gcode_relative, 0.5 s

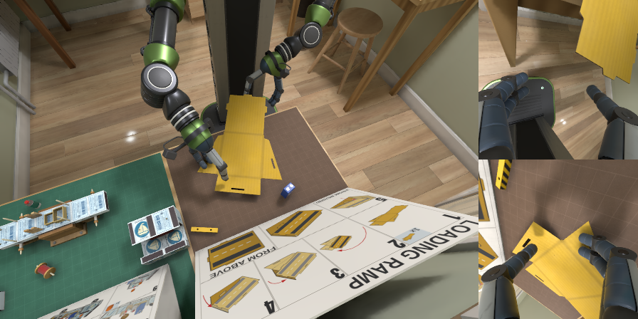R 482 -214 833, 36 20 -91, -79 -45 -41, 64, tips 0 -42 146, 12 39 146, -12 39 146. L 218 -7 756, 38 -46 -81, -13 -89 44, 90, tips 0 54 145, 12 -54 147, -12 -53 146. Base. Camera 733 -212 1372, -43 11 -90, 24 97 0

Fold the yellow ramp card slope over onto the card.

T1 G91 G1 X0.0 Y0.0 Z0.0 A0.0 B0.0 C0.0 S68.6
T1 M100 (index) 0.0 1.4 0.5
T1 M100 (middle) 0.0 2.3 0.4
T2 G91 G1 X21.7 Y-9.0 Z23.2 A0.0 B0.0 C0.0 S89.6
